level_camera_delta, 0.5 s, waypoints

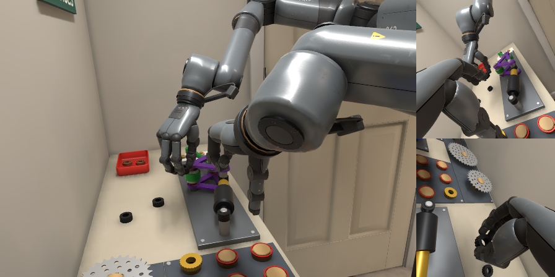R -68 270 634, 0 100 0, -58 0 -82, 21, tips 17 27 123, 25 64 125, 6 65 125, -14 43 57. L 34 212 441, -12 94 31, 35 33 -87, 96, tips 17 13 122, 29 -106 123, 6 -108 124, -13 -40 67. Base. Camera 395, -2 31 95, 100 5 0

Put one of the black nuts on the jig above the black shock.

R558501541500423500486t502515496i499492498m500492497r500499500 L500500500t500500500i500501500m500500500r500500500 B500500500
